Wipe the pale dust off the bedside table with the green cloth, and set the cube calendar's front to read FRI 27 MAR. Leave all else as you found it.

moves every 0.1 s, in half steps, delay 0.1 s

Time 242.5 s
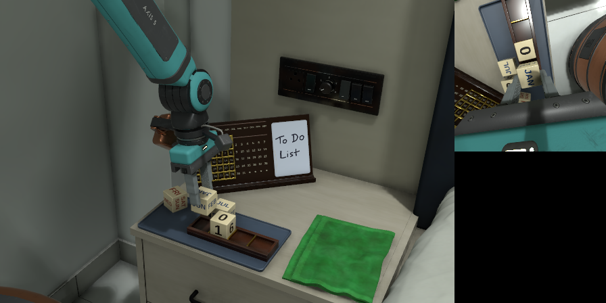C528 R493653492513599494453501412039

hold
R500522500
R499544502
R499558502500498500500
R499554502
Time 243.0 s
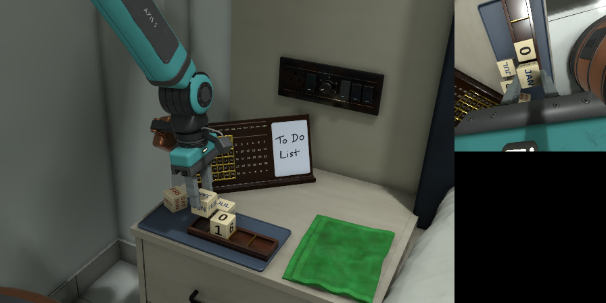C528 R493657492513599494453500412039

R500540500
R498528499
R499516497
R498508499
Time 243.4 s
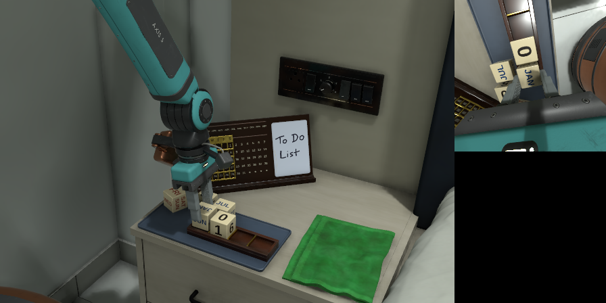C528 R493664492513599494453501412039

hold
hold
hold
R498500499501500498510
R498500499501500498507
